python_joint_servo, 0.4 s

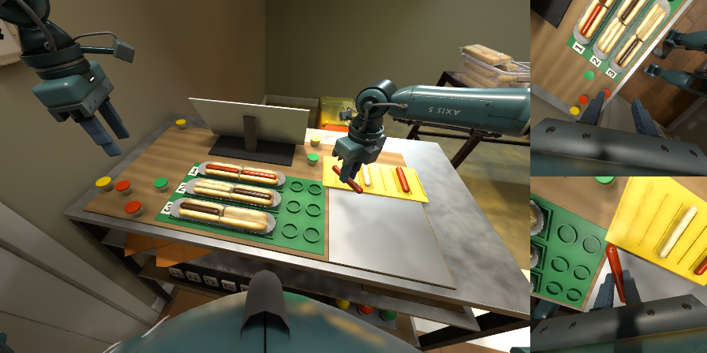R joints 101 42 -108 91 -82 79 22, 505 -220 98, 0 -1 -100, 43 -90 1, 17. L joints 113 60 -93 102 -71 99 -33, 436 278 258, 2 -10 -100, -98 -22 1, 48. Torso joints 406. Base. Head 0 44. Camera 111 0 478, 72 0 -70, 0 -100 0
right.servo_j([1.759, 0.728, -1.889, 1.590, -1.435, 1.386, 0.380])
right.gripper.move(0.017)
left.servo_j([1.977, 1.039, -1.632, 1.783, -1.246, 1.729, -0.569])
left.gripper.move(0.048)
torso.move(0.406)
base.move(0.000, 0.000, 0.000)
head.move(0.000, 0.769)

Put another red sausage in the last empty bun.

right.servo_j([1.747, 0.502, -1.854, 1.679, -1.433, 1.368, 0.308])
right.gripper.move(0.015)
left.servo_j([1.788, 1.101, -1.692, 1.568, -1.356, 1.580, -1.117])
head.move(-0.002, 0.769)
